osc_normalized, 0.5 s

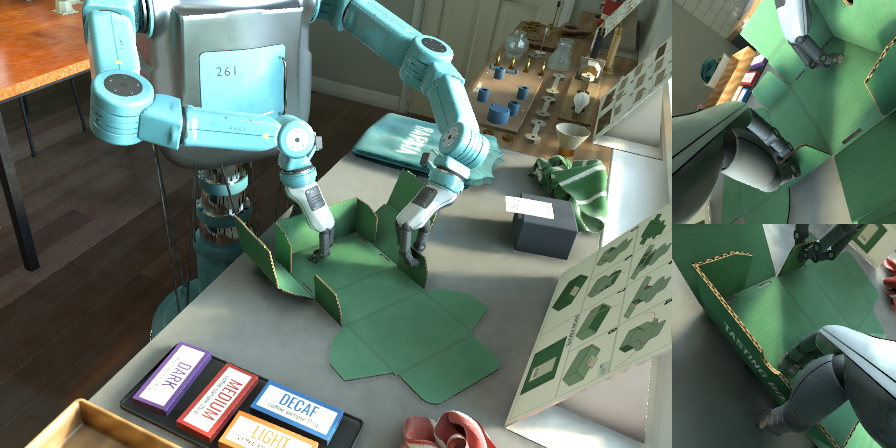R 463 -28 28, -35 -7 -94, 91 24 -35, 55, tips 15 10 124, 21 80 125, 4 81 125. L 621 110 51, 14 2 -99, -15 99 0, 0, tips 15 -38 124, 22 -50 125, 4 -52 125. Base. Camera 1247 -520 688, -68 49 -55, 54 84 8

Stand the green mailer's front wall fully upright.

[0.000, 0.000, 0.000, 0.000, 0.000, 0.000, -0.18, -0.003, 0.013, -0.001, -0.002, 0.025, 0.000, 0.001, 0.011, 0.008, -0.154, -0.091, 0.080, 0.442, -0.034, 0.076, 1.00, 0.006, -0.039, -0.025, -0.001, 0.033, -0.018, -0.001, 0.013, -0.007, 0.000, 0.000, 0.000]
